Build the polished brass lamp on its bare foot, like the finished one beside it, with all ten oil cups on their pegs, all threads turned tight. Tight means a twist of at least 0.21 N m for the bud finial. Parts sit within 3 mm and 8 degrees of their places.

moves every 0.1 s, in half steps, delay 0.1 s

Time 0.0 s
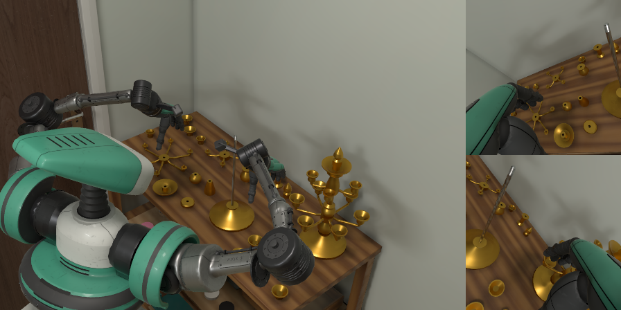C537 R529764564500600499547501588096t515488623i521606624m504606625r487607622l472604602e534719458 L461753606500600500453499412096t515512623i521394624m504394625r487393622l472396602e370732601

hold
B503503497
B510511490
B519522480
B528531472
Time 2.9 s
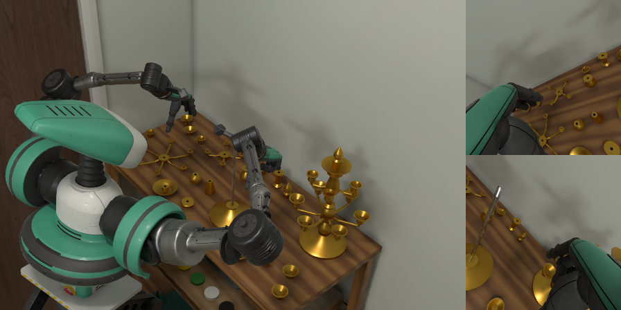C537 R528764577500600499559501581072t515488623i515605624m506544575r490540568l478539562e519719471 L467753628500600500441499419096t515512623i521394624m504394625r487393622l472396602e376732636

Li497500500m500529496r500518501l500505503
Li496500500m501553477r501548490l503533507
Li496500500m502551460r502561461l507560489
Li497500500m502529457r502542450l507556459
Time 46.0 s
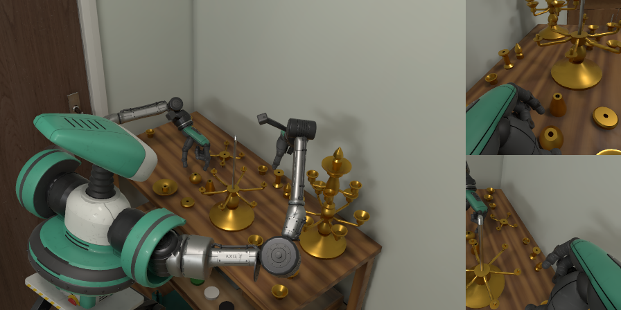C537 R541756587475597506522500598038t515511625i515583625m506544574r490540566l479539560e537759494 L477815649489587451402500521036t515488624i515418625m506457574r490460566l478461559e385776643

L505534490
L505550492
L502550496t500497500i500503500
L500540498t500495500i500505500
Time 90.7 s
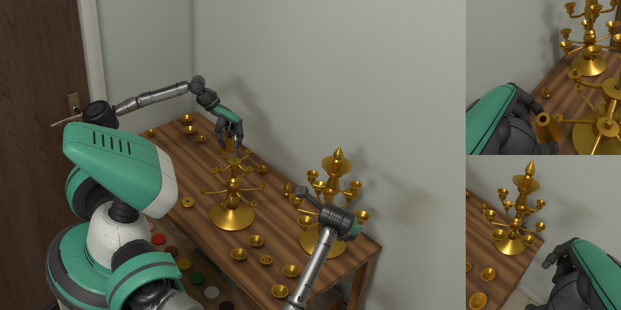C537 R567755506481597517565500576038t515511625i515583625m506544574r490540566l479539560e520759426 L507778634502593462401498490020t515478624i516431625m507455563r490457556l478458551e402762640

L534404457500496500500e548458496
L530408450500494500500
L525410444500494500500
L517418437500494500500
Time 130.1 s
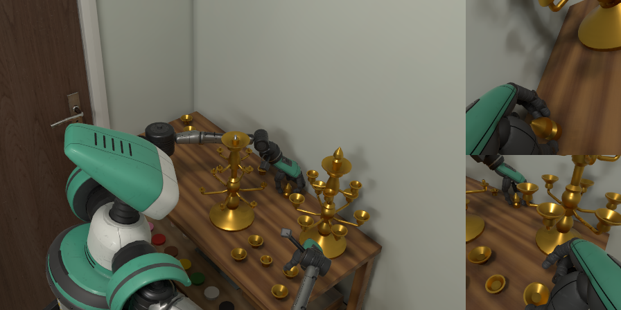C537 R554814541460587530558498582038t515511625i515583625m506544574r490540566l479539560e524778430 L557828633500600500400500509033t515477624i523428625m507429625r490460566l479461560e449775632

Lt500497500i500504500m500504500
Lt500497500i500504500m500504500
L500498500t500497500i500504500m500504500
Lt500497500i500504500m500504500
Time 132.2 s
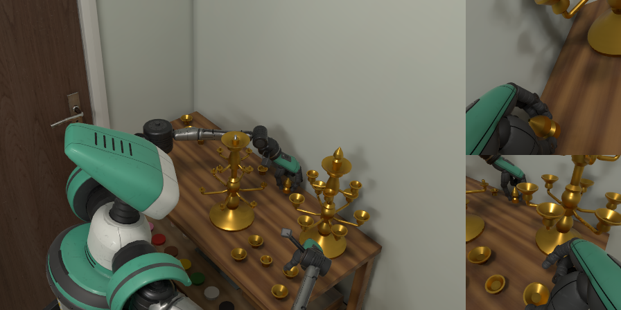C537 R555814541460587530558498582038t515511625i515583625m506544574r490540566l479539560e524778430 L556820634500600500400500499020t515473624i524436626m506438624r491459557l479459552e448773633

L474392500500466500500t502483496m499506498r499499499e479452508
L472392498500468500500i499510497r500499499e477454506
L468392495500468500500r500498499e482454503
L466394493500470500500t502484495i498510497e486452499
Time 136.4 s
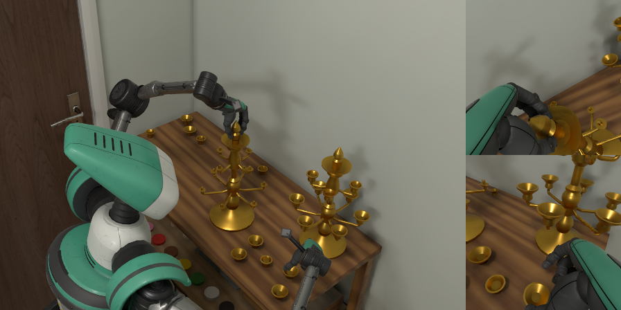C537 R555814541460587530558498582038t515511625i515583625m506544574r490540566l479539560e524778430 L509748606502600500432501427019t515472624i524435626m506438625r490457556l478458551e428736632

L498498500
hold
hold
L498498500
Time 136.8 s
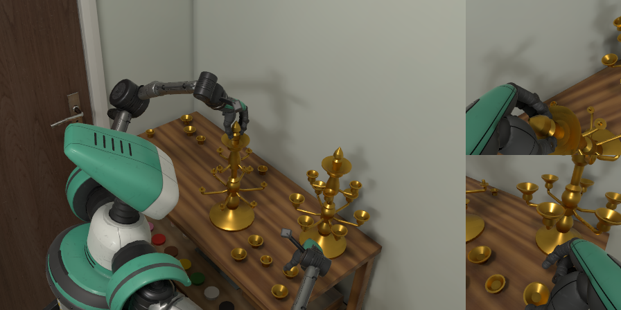C537 R555814541460587530558498582038t515511625i515583625m506544574r490540566l479539560e524778430 L509747606502600500432501427019t515472624i524435626m506438625r490457556l478458551e428737632

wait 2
L500500500502510502500t500490497i499508497m500504498
L500500500502524504500t500498500i500502500m500501500
L500500500500560504500t500499500i500500501m500500501
L500500502500592502500t500499500i500501500m500501500
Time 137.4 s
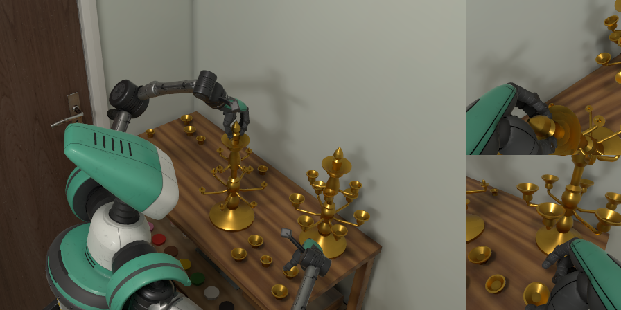C537 R554814541460587530558498582038t515511625i515583625m506544574r490540566l479539560e524778430 L509747606500600500424500435021t516473625i524434626m505438625r490457556l478458551e427737632

L500500502500610500500i500501499m500501499e464546525
L500500500500614498500
L500498498500616498500
L500498498500616500500i499503500
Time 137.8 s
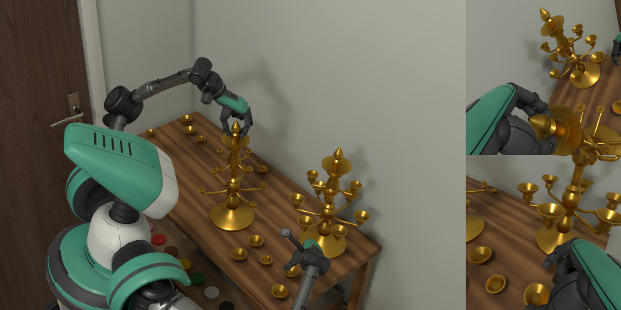C537 R554814541460587530558498582038t515511625i515583625m506544574r490540566l479539560e524778430 L509748607500600500400500507022t516472625i524433626m505438625r490457556l478458551e422746637

L500498498500616500500i499504500e542514497
L500500496500614500500t500503499i499501499m500497500
L498500496500614500500t500506499i499497498m501492500r500502502l500501502
L498500498500608500500t500505500m501491500r500501504l501503503e580492472
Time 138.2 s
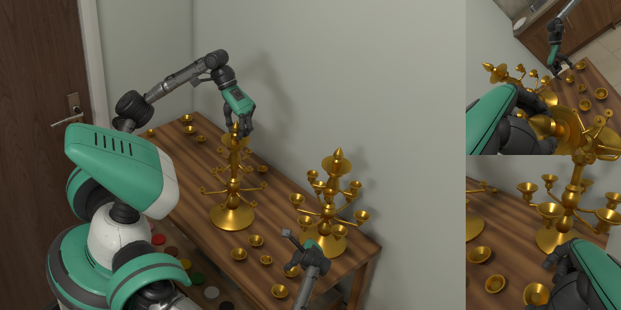C537 R555814541460587530558498582038t515511625i515583625m506544574r490540566l479539560e524778430 L510748606499600500436500577024t515474624i524433626m505436625r490457556l478458551e430749637

L500500500500570498500t500502500m501495500r500502507l501502505
L500500500502528498500i500499501
Li501500501m500501501r500500503l500500502
Lr500500502l500500502
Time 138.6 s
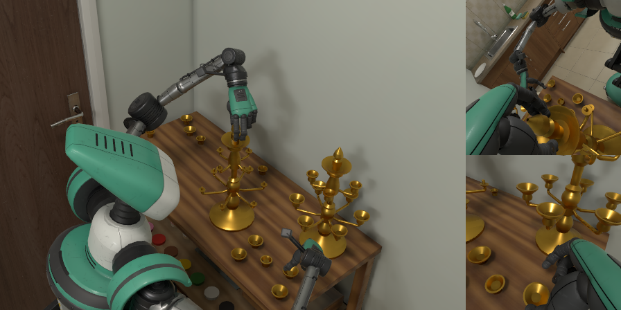C537 R555814541460587530558498582038t515511625i515583625m506544574r490540566l479539560e524778430 L510748606500600500473500596032t515477624i523430625m506429625r490459563l479461556e441749633

Lm500501500r500500502
Ll500500502
L502500500r500500502
L502500502r500501501l501500501
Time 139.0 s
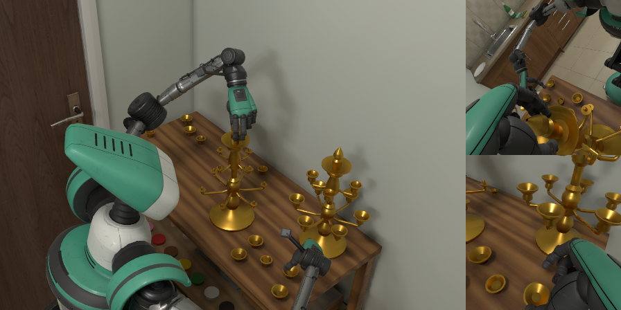C537 R555814541460587530558498582038t515511625i515583625m506544574r490540566l479539560e524778430 L510748606500600501473500596032t515477624i524430626m506430625r490459565l478461558e441749633

Lr500501501l501500501
hold
hold
L500502496500504502500i500502500m500501500
L500506494498500502500t500495499i499504499m500503499r500500499l500500499
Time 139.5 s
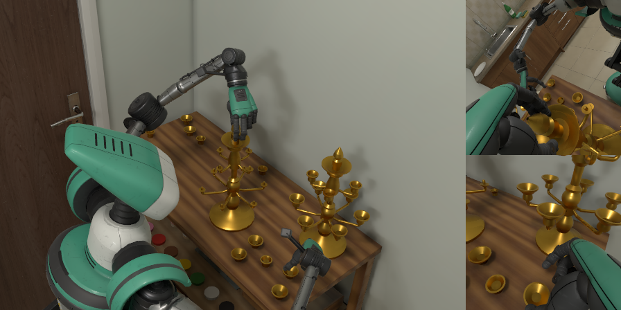C537 R554814541460587530558498582038t515511625i515583625m506544574r490540566l479539560e524778430 L510748606500600501473499596032t515477624i524430626m506430625r490460566l479461559e441749633

L500504496498460500500t500499500i500501500m500501500r500499500l500499500
L498500500500414500500t500495499i500502499m500502499r500500499l500500499
L494498502500388500500t500501501i500498501m500499501r500500501l500500501
L494498500500384498500i500498500e418494518
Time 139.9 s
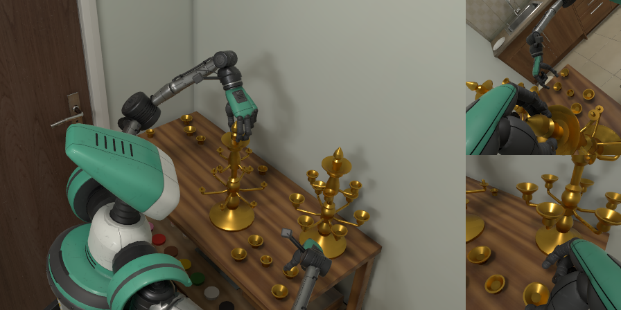C537 R555814541460587530558498582038t515511625i515583625m506544574r490540566l479539560e524778430 L510749606499600500440499580026t515474623i524433625m506432624r490460566l479461559e435750635

L498498500500382498500
L500498498500384498500
L500500498498384500500
L500498498498384500500t500497500i500502500m500504500e499460486
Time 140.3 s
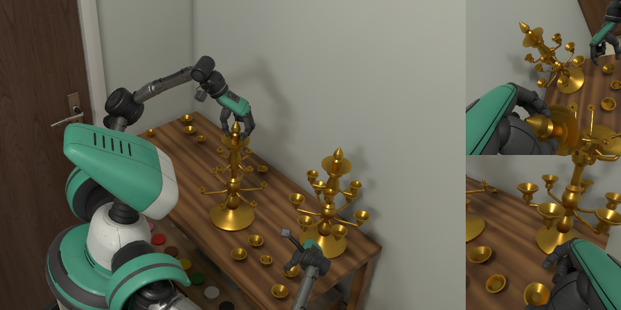C537 R554814541460587530558498582038t515511625i515583625m506544574r490540566l479539560e524778430 L510749606499600500400499510030t515476624i524431625m506431626r490460567l479461560e423748638

L500498498500382500500t500494500i500504500m500505500
L498498498502390500500
L500498498502430500500t500499499i500499500m500501499r500500499
L500498500500482500500t501494498i500501499m500503498l500500499
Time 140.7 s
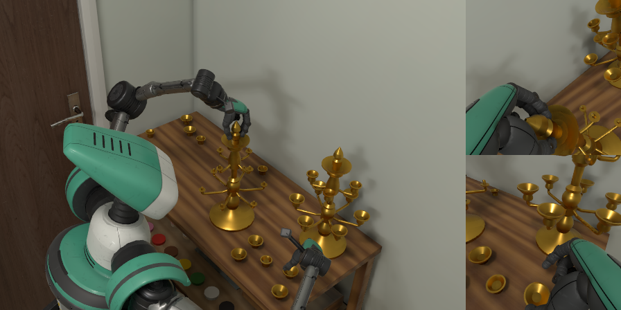C537 R554814541460587530558498582038t515511625i515583625m506544574r490540566l479539560e524778430 L509749606500600500422500437023t514473625i524434625m506435626r490460567l479461560e426739634

L500500500500542502500t502487497i499504499m500507497r500500497l501500497
L500500500500588502500t503481495i499508498m500509497r500500497e468536522
L500500502500610500500r500500497l501499497
L502500502500614498500t501482494i499507498r500500497
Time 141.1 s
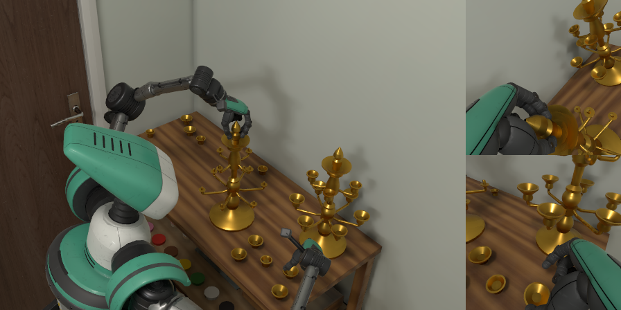C537 R554814541460587530558498582038t515511625i515583625m506544574r490540566l479539560e524778430 L509749606499600500405499468020t516471624i524435625m506436625r490460563l479461557e424742635

L502500500500614500500t500481494i499508498m499509496r500500497l500500498e497532512
L502500500500614500500t499480493m499509496r500500497l500500498
L502498500500614500500r500500497l500500498
L502500500498614500500t499486496i499506499m500507498
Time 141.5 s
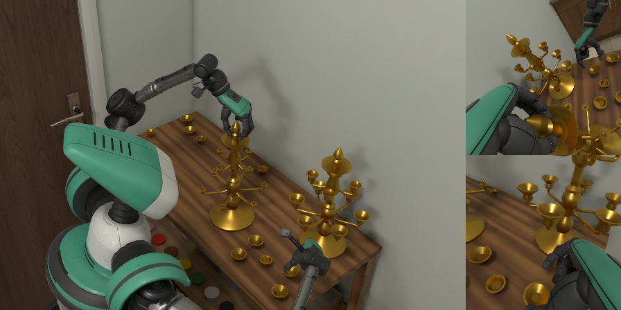C537 R554814541460587530558498582038t515511625i515583625m506544574r490540566l479539560e524778430 L510749606500600501411499546020t517471624i524435625m506436625r490460560l479460554e424748638

L504500498498614500500t500495499i500502499m500502499r500500501l500500501e576504482
L502500498500608500500t500501500i500500499m500499500
L502500498500570500500t499501500i500499500
L500500498500520502500t499502500i500498500m500498500
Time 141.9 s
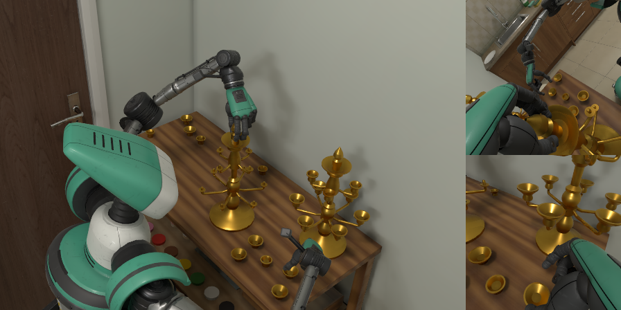C537 R554814541460587530558498582038t515511625i515583625m506544574r490540566l479539560e524778430 L510749606501600500468500595023t518472624i524434624m506435625r490460560l478460555e437750635

L498498500500458502500m500498500
L496498500500412502500m500498500e430500522
L496498500500390500500i500501500
L496498500500386500500
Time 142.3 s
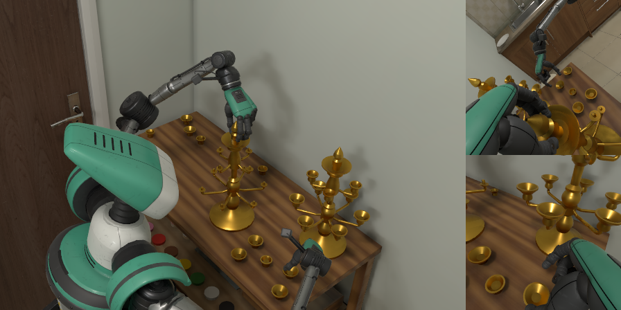C537 R554814541460587530558498582038t515511625i515583625m506544574r490540566l479539560e524778430 L510749606499600500437499577026t517474624i524432625m506433625r490460561l478460555e434750636

L498498498498386500500t499501500m500498500r500500502l500500501e443486506
L500500498498386500500i500499500l500500502
L498500500500386500500r500500502l501501502
L498498498500386500500t499497500i500501501m500502500r500500504l501501504e505460484
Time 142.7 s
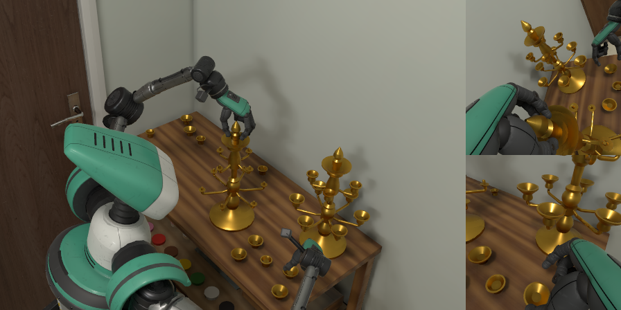C537 R554814541460587530558498582038t515511625i515583625m506544574r490540566l479539560e524778430 L510749606499600500400499507028t516475624i524432625m506431625r490460562l478460556e422747638

L498498498500386500500t499495500i500503501m500504500
L500498498500394500500i500504500m500504500l500500502
L500500498500432500500t500496499i499501499m500500499
L500500498502482500500t502488496i499504498m500503498r500499498l500499498
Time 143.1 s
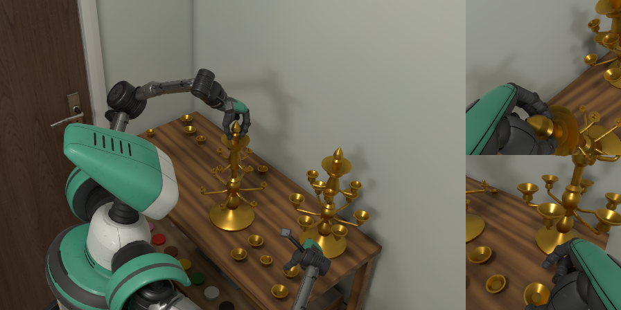C537 R554814541460587530558498582038t515511625i515583625m506544574r490540566l479539560e524778430 L509748606500600500422500437023t514473625i524434625m506435625r490460566l479461560e426739634

L500500500502542502500t504481494i499507498m500506497r500500497l501500497e479514510
L500500502500588502500t504477492i499510497m500509497l501500497
L502500502500610500500t504475491i498511497m500510497r500500497l501500497
L504500502500614500500t502479493i498510497m500508497r500500497
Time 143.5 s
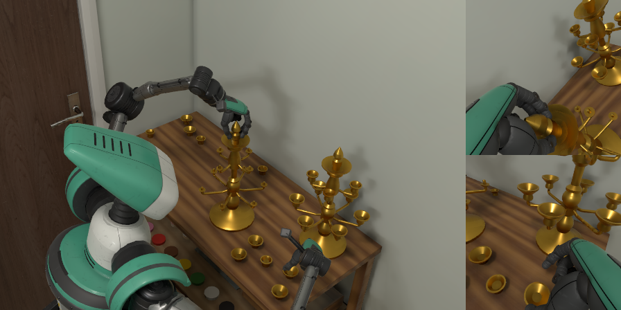C537 R554814541460587530558498582038t515511625i515583625m506544574r490540566l479539560e524778430 L509749606499600500405499468020t516470624i524435625m506436624r491460563l479461557e423741635

L504498500500616500500t501478492l500500498e499532512
L504500500498616500500r499500497l500500498
L504500498498616500500t500479493m500506497l500500498
L504500498500616500500t500485495i499507498m500505498r500500498
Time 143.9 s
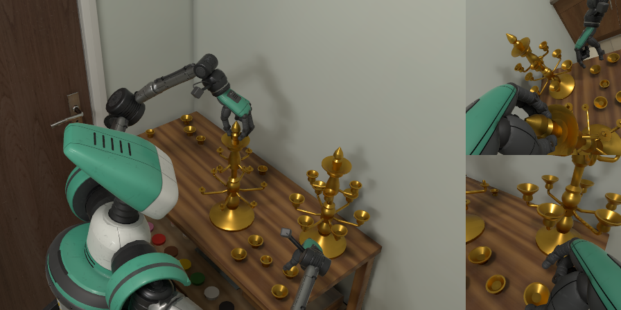C537 R554814541460587530558498582038t515511625i515583625m506544574r490540566l479539560e524778430 L510749606499600500411499546020t517470624i524435625m506436624r490460559l479460554e423748638

L504500498500616500500t500495499i500502500m500502500r500500501l500500501e578500480
L502500496498610500500t500501500i500499500m500499500
L502500498498572500500t500501500i500499500r500500502
Lt499501500i500498500m500498500
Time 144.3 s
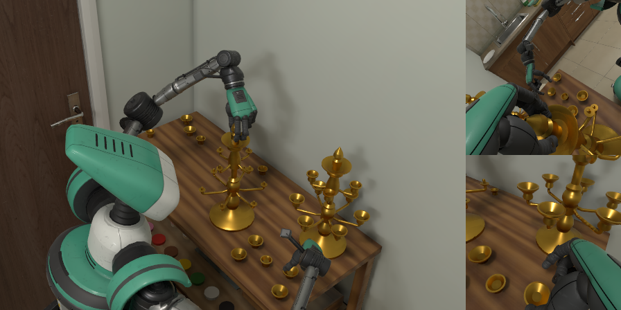C537 R554814541460587530558498582038t515511625i515583625m506544574r490540566l479539560e524779430 L510749606500600500467500595023t517473624i524434625m506436624r490460560l479460554e437749635

L498498498500506500500t499500500
L496498498
L498500498500502500500i500501500
L500500500500504502500t500500499
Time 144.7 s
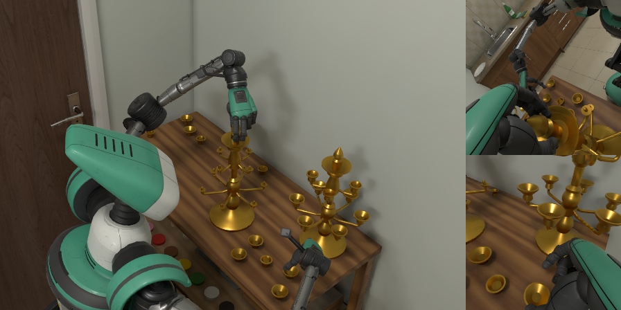C537 R554814541460587530558498582038t515511625i515583625m506544574r490540566l479539560e524779430 L510749606500600500473500596026t516474624i524432625m506434624r490460561l479460554e441749633

L500498500500500502500
L498498500500460500500
L498498500500414500500e424502526
L496498500500388500500
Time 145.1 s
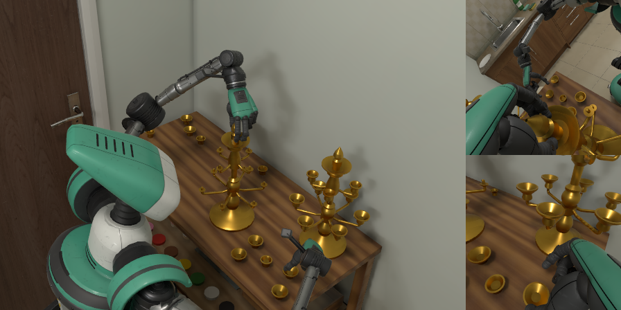C537 R555814541460587530558498582038t515511625i515583625m506544574r490540566l479539560e524779430 L510749606499600500457499590026t516475624i524433625m506434624r490460561l479460554e439749634

L494496500500384498500t501499500
L498502500500382498500t500500501m500499500r500500501l501500501
L502500500500382498500i500499500e456478498
L500500500498384500500r500500501l500500501
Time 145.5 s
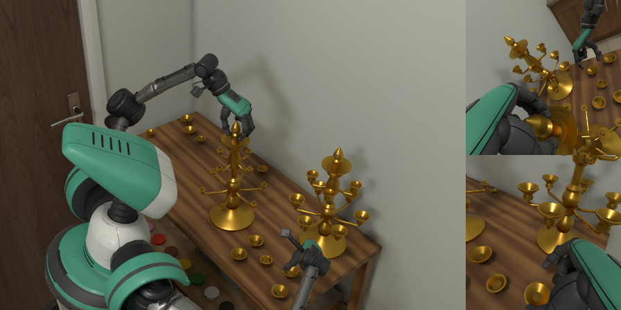C537 R554814541460587530558498582038t515511625i515583625m506544574r490540566l479539560e524778430 L510749606499600501404499530026t516474624i524433625m506433624r490460561l479461555e424749638

L498498498498384500500t499498500i500502500m501500501r500499505l500500505
L498496496500384500500t499495500i500504500m501503501
L498498496500390500500l500500503e536448471
L500500498502430500500t500493498i499502499m500502499r499500500
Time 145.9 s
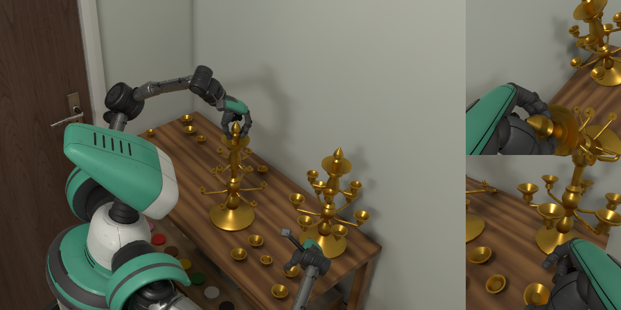C537 R554814541460587530558498582038t515511625i515583625m506544574r490540566l479539560e524778430 L509749606500600500413499450023t515473625i524434625m507434625r491459566l479461560e423741635

L500500500502482500500t502483495i498507498m499506497r499500497l500500497
L500500502500542500500t504477492i498510497m499509496r500500497
L500500502500588500500t504479493i499509497r500500497l501500497
L500500502500610500500t503479493i499511497m500510496r500500497l501499498e468544524
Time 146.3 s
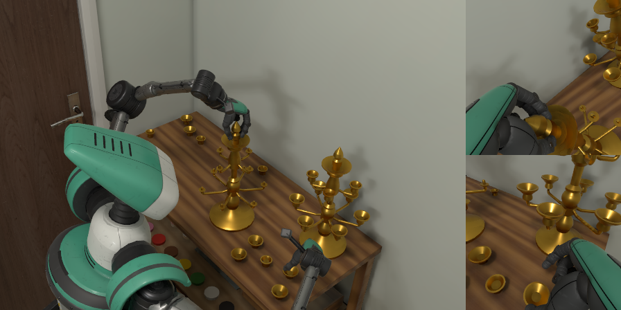C537 R554814541460587530558498582038t515511625i515583625m506544574r490540566l479539560e524778430 L509749605500600500413500450020t516471624i523435625m506435624r490460563l479461557e425739634

L502498502500614500500m500509497l501499498
L502498500500614500500t500480493m500508497r500500497l500500498
L502500500500616500500t500481494i499510497l500500498
L502498500498616500500t500482494i499509497m500507497r500499497l500500498e540518499
